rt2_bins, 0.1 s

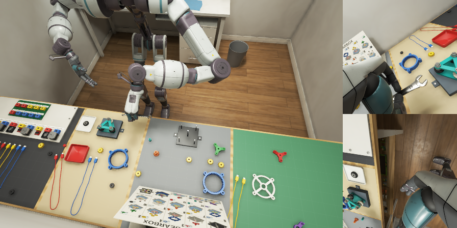R 380 -264 142, 46 88 -6, -3 -5 -100, 119, tips 21 -14 152, 30 130 154, 6 130 154. L 610 118 141, -1 0 -100, -100 0 1, 0, tips 24 -44 134, 27 -70 135, 9 -56 78. Base. Camera 1069 439 984, -51 -13 -85, -18 98 -4

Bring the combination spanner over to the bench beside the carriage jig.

0 128 128 128 128 128 128 0 128 128 128 128 128 128 128 128 128 128 128 128 128 128 128 255 128 128 128 128 128 128 128 128 128 128 128 128
